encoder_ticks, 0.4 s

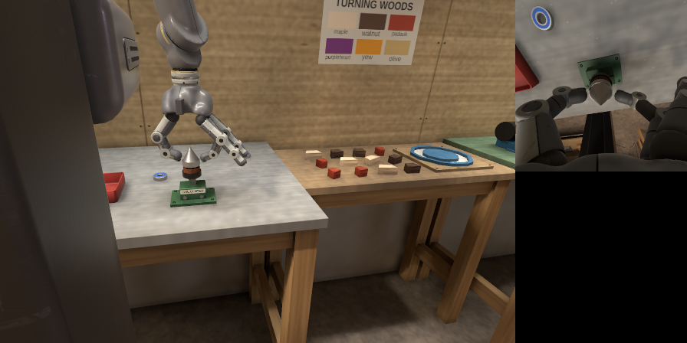R joints 14 43 -12 123 24 20 54, 449 -175 925, 0 0 -100, -33 -94 0, 44, tips 0 -35 158, 30 125 157, 0 32 160, -30 125 157. Torso joints 925. Camera -229 -138 1169, 88 -27 -38, -28 -96 2
2202,2534,1913,3448,2318,2273,2665,44,0,-35,158,30,125,157,0,32,160,-30,125,157,925

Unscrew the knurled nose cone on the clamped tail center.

2103,2554,1807,3451,2508,2316,3037,44,0,-35,158,30,125,157,0,33,160,-30,125,157,925
